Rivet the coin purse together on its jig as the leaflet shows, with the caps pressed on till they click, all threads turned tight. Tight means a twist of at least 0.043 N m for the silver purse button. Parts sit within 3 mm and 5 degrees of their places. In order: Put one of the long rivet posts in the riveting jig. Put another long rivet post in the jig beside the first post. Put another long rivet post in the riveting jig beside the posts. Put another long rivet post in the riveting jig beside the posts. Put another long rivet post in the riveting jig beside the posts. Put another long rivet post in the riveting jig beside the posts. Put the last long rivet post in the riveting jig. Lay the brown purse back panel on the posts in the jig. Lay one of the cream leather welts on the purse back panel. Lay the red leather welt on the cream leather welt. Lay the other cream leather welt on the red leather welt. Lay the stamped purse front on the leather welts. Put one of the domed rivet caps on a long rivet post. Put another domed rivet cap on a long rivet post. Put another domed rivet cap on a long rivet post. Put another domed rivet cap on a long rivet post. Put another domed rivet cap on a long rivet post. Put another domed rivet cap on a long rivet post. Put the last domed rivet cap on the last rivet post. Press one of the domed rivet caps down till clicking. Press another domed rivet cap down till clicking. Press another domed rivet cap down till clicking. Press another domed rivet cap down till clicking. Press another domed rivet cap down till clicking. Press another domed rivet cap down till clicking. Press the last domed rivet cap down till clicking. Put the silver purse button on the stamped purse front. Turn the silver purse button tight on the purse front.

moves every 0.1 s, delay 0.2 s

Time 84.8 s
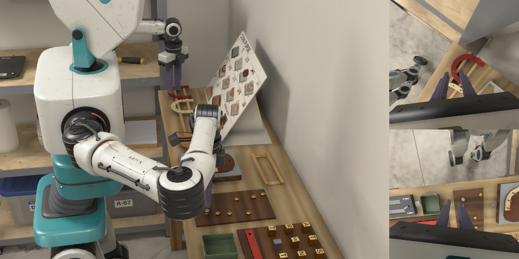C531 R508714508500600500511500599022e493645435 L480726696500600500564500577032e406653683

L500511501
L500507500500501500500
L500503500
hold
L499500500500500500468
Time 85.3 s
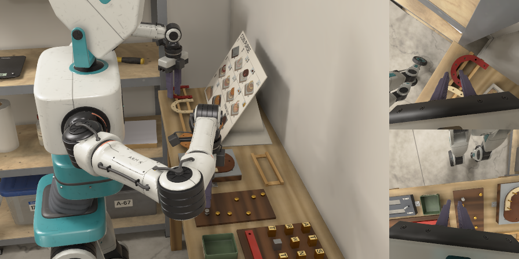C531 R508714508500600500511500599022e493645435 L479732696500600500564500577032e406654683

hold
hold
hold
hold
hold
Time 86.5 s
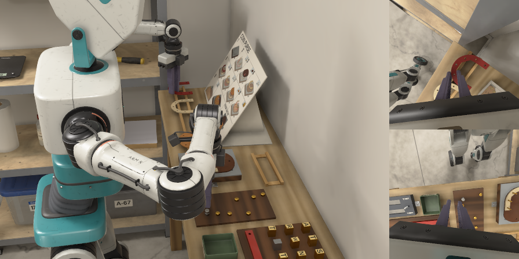C531 R508714508500600500511500599022e493645435 L480724694500600500564500577017e405653683

L509495451
Re499500500 L509499447e512494501
L510501445e516494501
L510500445e520493500
L509501445
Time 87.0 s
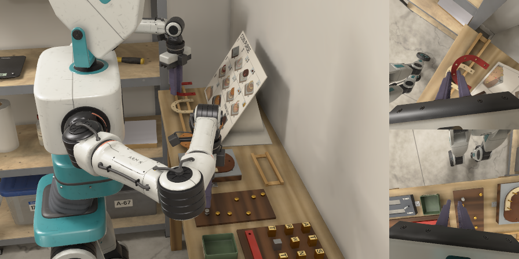C531 R508714508500600500511500599022e493645435 L483718671500600501564499577017e411651684

L510499445
L510500445
L510500445
L510500445
L510500446e544490488
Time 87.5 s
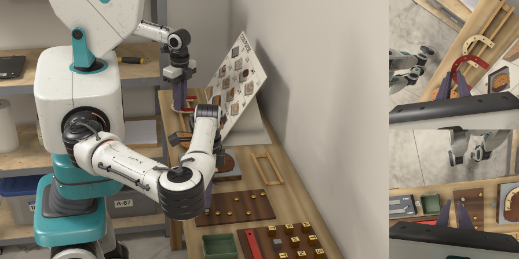C531 R508714508500600500511500599022e493645435 L488719640499600501564500577017e429648682

L510500446e546489484
L509500445e547492480
L509500445e547495476
L510500446e546495471
L510500446e544494467
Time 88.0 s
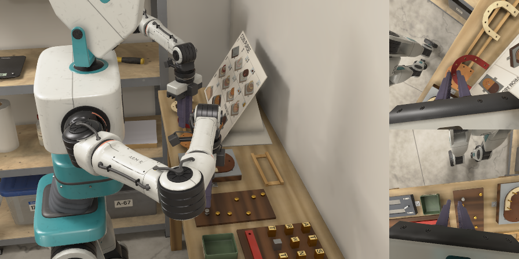C531 R508714508500600500511500599022e493645435 L492719610499600501564500577017e455643671

L510500445e542495463
L510499445e539498460
L510500446e535499458
L509500452e528499460
L507501460e521500465
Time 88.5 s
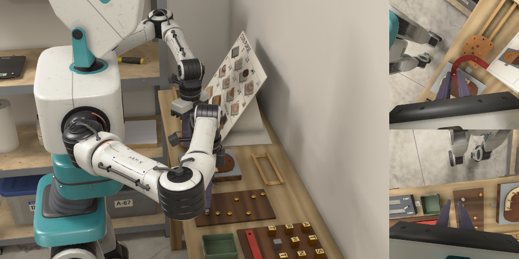C531 R508714508500600500511500599022e493645435 L497719581499600501564500577017e477641649

L504505474
L502509488
L501508497
L501504499
hold
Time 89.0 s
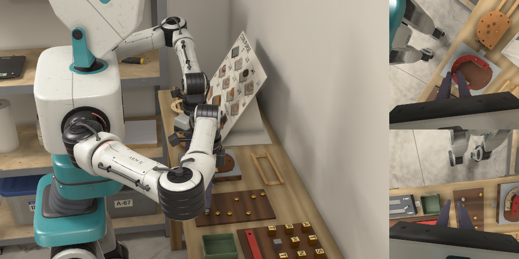C531 R508714508500600500511500599022e493645435 L499721565499600500564500577017e483642638

hold
hold
hold
L500499500498500500500
L500498500497500499500
L500501500
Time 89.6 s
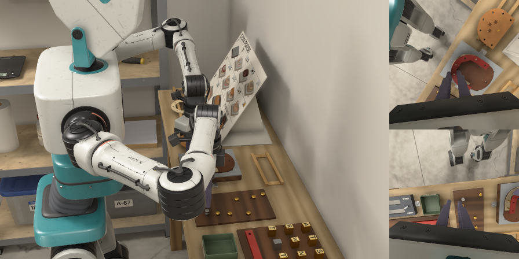C531 R508714508500600500511500599022e493646435 L499722565500600500564500577017e483643638

L500504500499500500500
L500506500
L500506500
L500505500
L500505500
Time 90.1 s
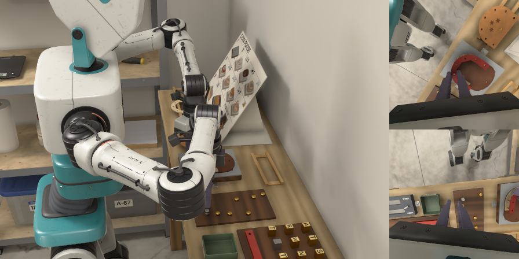C531 R508714508500600500511500599022e493646435 L499723565500600497564503576017e483644640

L500506500
L500505500
L500503500
hold
hold
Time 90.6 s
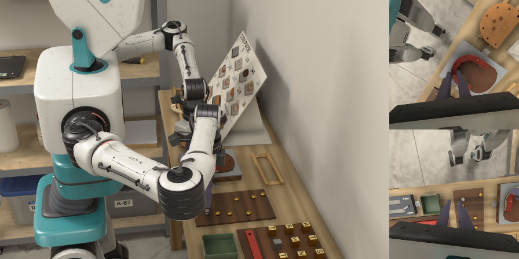C531 R508714508500600500511500599022e493645435 L499726565500600497564503576017e483646640

hold
L500500500500500500512
hold
hold
hold
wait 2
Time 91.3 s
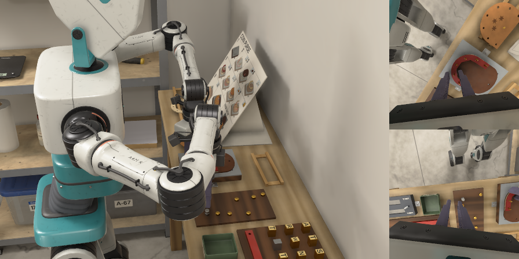C531 R508714508500600500511500599022e493645435 L499726565500600497564503576029e483646639

L500496500
L500490500
L500485503
L499482507
L497486517
L494494531e482494528
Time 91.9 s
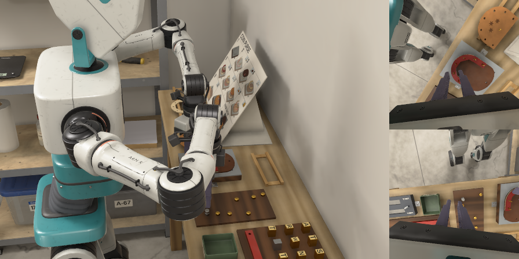C531 R508714508500600500511500599022e493645435 L499720566500600497564502577029e482643641

L492499543501500500500
L491501549
L490501552
L490501553
L490501553501500501503e458502534
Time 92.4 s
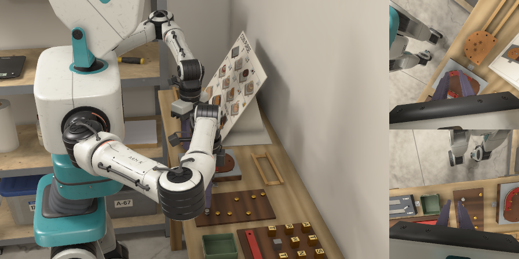C531 R508714508500600500511500599022e493646435 L496719589501600497564502577029e468643661

L490501552e457501529
L491500552
L491501552
L491501552
L490501553502500500500
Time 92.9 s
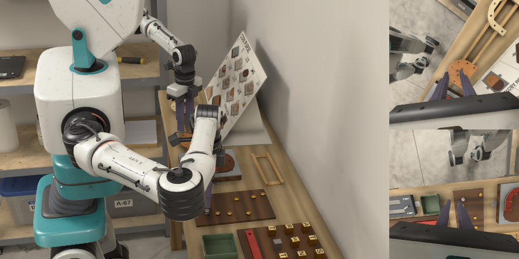C531 R508714508500600500511500599022e493646435 L491719618500600497564502576032e443645677

L490501553
L491501552
L491501552501499500500
L491501552
L491502548
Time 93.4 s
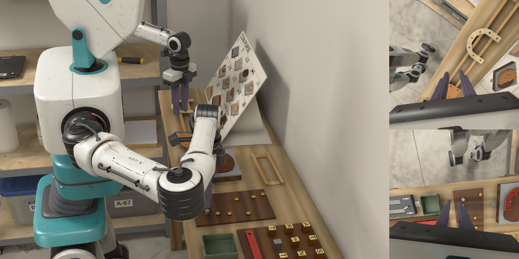C531 R508714508500600500511500599022e493646435 L486720647500600498564501577032e420650683

L493505540
L495510528502500500500
L498515515
L499514505
L500508501
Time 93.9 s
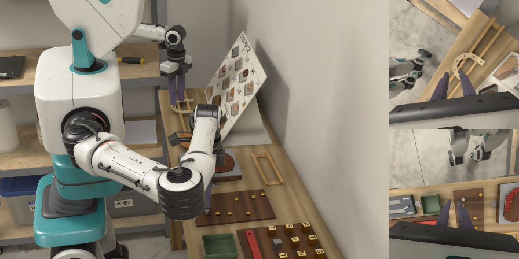C531 R508714508500600500511500599022e493646435 L483724665500600500564500577032e411652684

hold
hold
hold
L500506500
L500512500
L500514500e503499500
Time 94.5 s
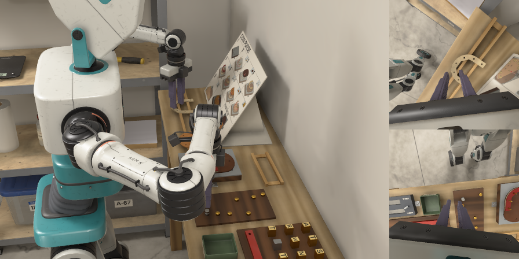C531 R508714508500600500511500599022e493646435 L484726666500600500564500577032e411653684

L500512500e503498500
L500507500
hold
hold
L500500500500500500468
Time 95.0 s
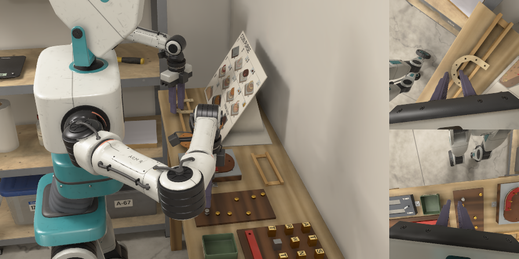C531 R508714508500600500511500599022e493645435 L483732666500600500564500577032e411653684

hold
hold
hold
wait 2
L500498500
L500493500
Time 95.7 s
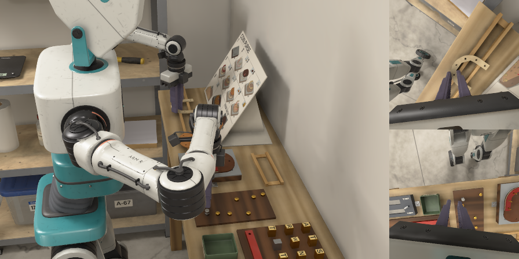C531 R508714508500600500511500599022e493645435 L483732666500600500564500577017e411653684

L501486500
L501476497
L502470491
L504476477
L506486464
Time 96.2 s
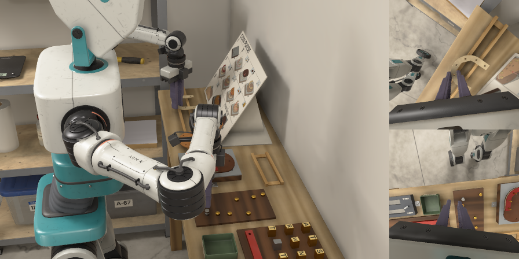C531 R508714508500600500511500599022e493645435 L484724665501600500564499577017e411652684

Re500500501 L508495454e527492499
L509499449e532490498
L510499448
L509500447
L509500447
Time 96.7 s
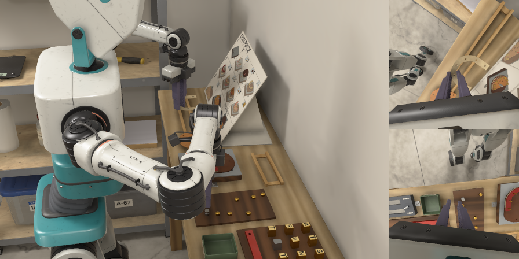C531 R508714508500600500511500599022e493645435 L487719642500600501564499577017e426648682

L510500448
L510500448e546491482
L510500448e546490478
L510500448499500500500e545494475
L510500447e544495471
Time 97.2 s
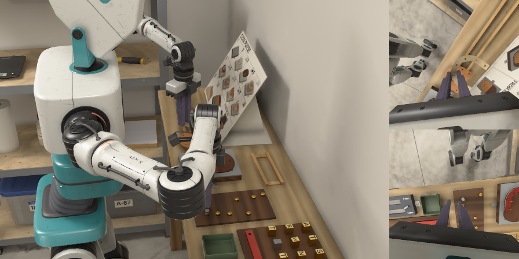C531 R508714508500600500511500599022e493645435 L492719614500600501564499577017e451643673

L509500447e542494467
L509500448
L509500448
L509500449
L509500455
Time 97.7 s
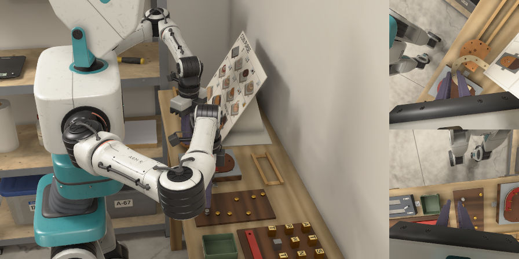C531 R508714508500600500511500599022e493645435 L496719585500600501564500577017e474641653

L507501463
L504505477
L502509489
L501508497
Le500500500
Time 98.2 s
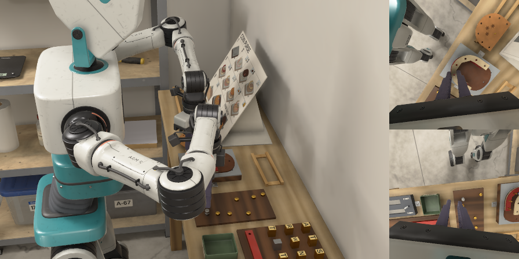C531 R508714508500600500511500599022e493645435 L499720566500600500564500577017e483643638

L500501500
hold
hold
L500500500499500500500
L500500501498500498500
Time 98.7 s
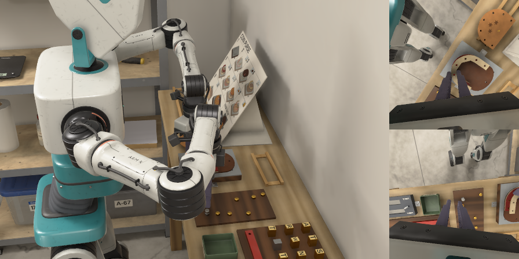C531 R508714508500600500511500599022e493645435 L499722565500600500564500577017e483643638

L500500501498500498500
L500502501
L500504500
L500505500
L500505500
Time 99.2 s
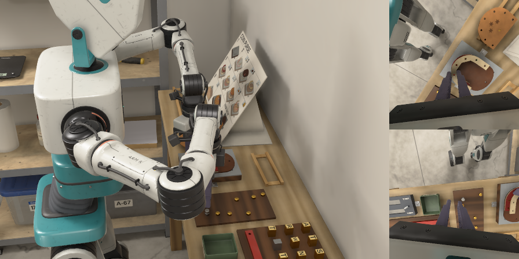C531 R508714508500600500511500599022e493645435 L499723565502600498564501577017e483644640

L500504500
L500504500
L500504500
L500503500
hold
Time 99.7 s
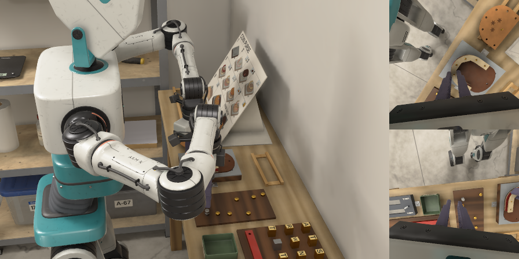C531 R508714508500600500511500599022e493645435 L499725565502600498564501577017e483645640

hold
L500500500
hold
L500500500500500500512
hold
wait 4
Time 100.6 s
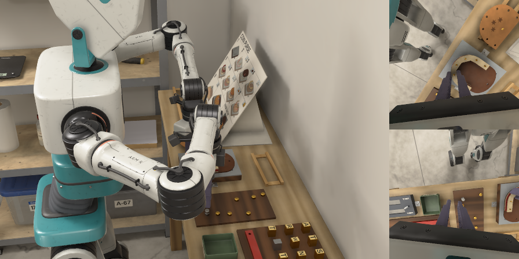C531 R508714508500600500511500599022e493645435 L499725565502600498564501577029e483645639

L500497500
L500490500
L500486502
L501486505500499500500
L501490510500496500511e494491509
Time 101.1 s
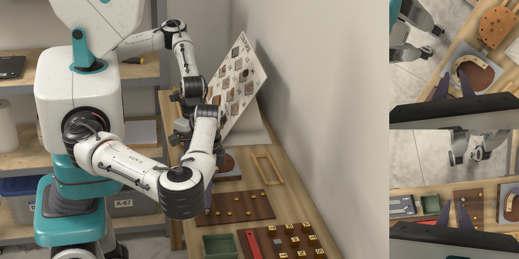C531 R508714508500600500511500599022e493645435 L499722566502600498564501577029e482644640

L501495516500492500500
L501499524500487501527
L502501532500484501500
L502501537501482501540
L502501539501481501526
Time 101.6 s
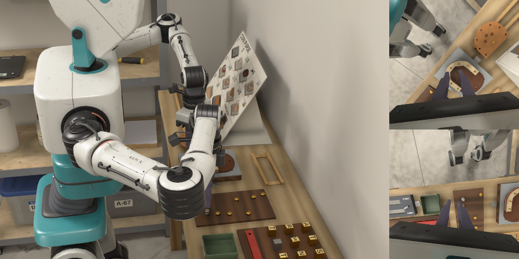C531 R508714508500600500511500599022e493645435 L500719576502600498549501587046e477642649

L502501539501481501521
L502501538501481501500e477499524
L502501538501481500516e477498521
L502500538501481500500e476500521
L502500536500482501512e478503518
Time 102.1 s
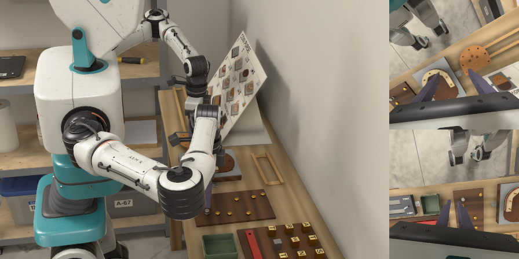C531 R508714508500600500511500599022e493645435 L502720597501600499514501599105e465642663

L502502531500484501500e481502514
L502503524501487501505
L501504517501491500500
L501509511501495500500
L500515507
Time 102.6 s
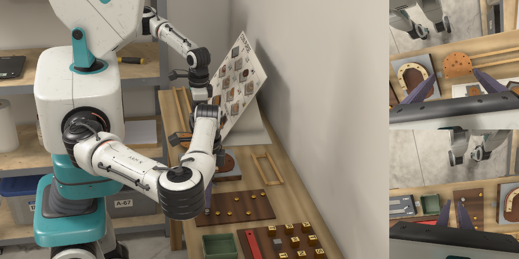C531 R508714508500600500511500599022e493645435 L503721612500600499487501599122e456643670

L500515504
L500508502
L500503500
hold
hold
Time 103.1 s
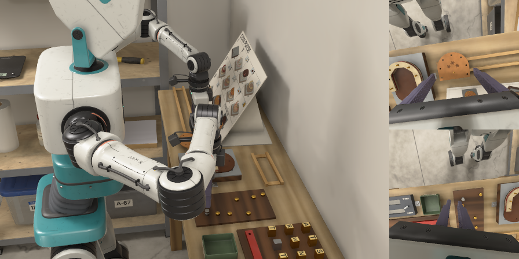C531 R508714508500600500511500599022e493645435 L503726615500600500486500599122e455646671

hold
L500505500
L500511500
L500514500
L501512499
L500507500
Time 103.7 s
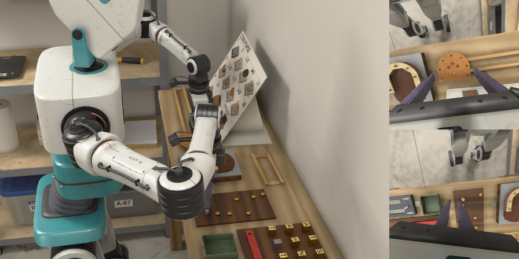C531 R508714508500600500511500599022e493645435 L503729614500600500486500599122e456648671

L500502500
hold
L500500500500500500460
L500500500500500500460
L500500500500500500460
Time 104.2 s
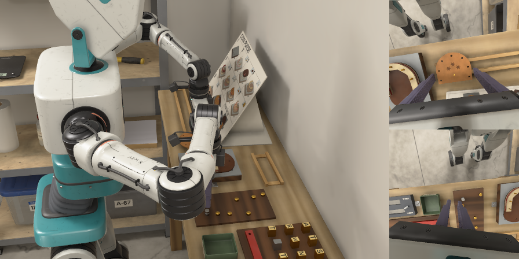C531 R508714508500600500511500599022e493645435 L503732614500600500486500599122e456648671

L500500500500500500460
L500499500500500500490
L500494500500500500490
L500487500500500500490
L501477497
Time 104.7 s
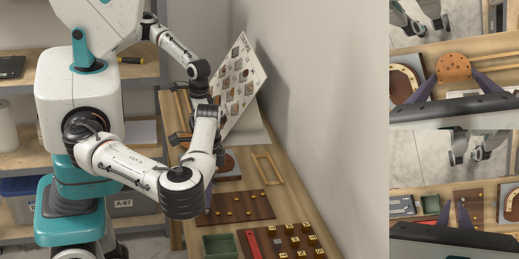C531 R508714508500600500511500599022e493645435 L503731614500600500486500599109e456648671

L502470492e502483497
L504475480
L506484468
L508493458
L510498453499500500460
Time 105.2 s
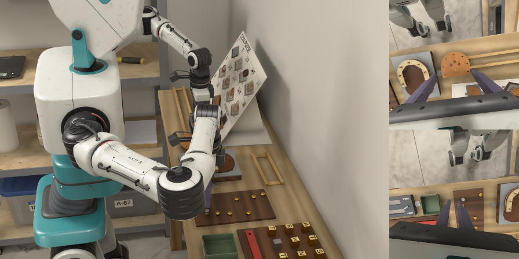C531 R507714508500600500511500599022e493645435 L505719606500600500486500599104e461642666

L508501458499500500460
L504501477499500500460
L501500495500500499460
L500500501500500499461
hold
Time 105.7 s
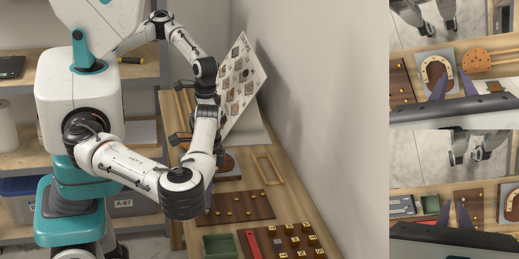C531 R508714508500600500511500599022e493645435 L507719590500600500486500599019e472642655

L500500500500500500519
L499500504
L498500511500500500540
L496501523500500500540
L494503535500500500540
